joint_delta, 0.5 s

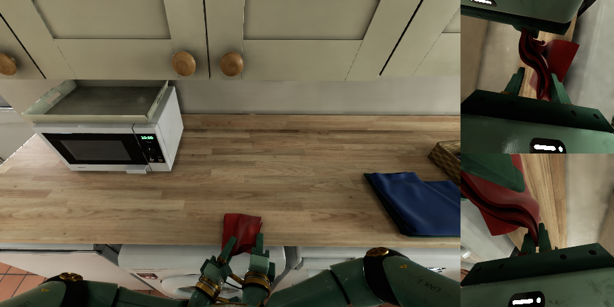R joints 35 16 -114 95 15 -136 81, 324 -92 968, 93 -20 -31, 31 -5 95, 7. L joints 26 19 -108 78 -56 -80 62, 316 -7 939, 87 -49 -9, -10 0 -100, 50. Torso joints 543. Base. Head 0 46. Camera 99 0 1583, 70 0 -72, 0 -100 0

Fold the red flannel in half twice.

R500500500501500501500498 L499496501491508518503454 B500500500
